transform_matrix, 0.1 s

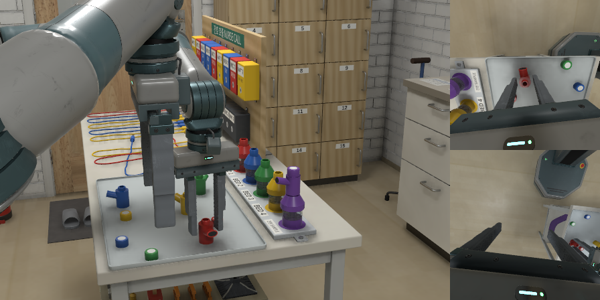R 446 -349 250, 0 0 -100, 0 100 0, 128. L 569 -22 39, 0 0 -100, -99 -17 0, 44. Base. Camera 379 -1045 540, 21 93 -31, 97 -23 -1
right matrix: -1.000 0.001 -0.003 0.446 0.001 1.000 0.000 -0.349 0.003 0.000 -1.000 0.250; gripper: 0.128
left matrix: 0.168 -0.986 -0.004 0.569 -0.986 -0.168 0.004 -0.022 -0.005 0.003 -1.000 0.039; gripper: 0.044
base: 0.000 0.000 0.000

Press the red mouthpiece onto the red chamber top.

right matrix: -1.000 0.001 -0.004 0.445 0.001 1.000 0.000 -0.348 0.004 0.000 -1.000 0.251
left matrix: 0.168 -0.986 0.000 0.569 -0.986 -0.168 0.003 -0.022 -0.003 -0.001 -1.000 0.030
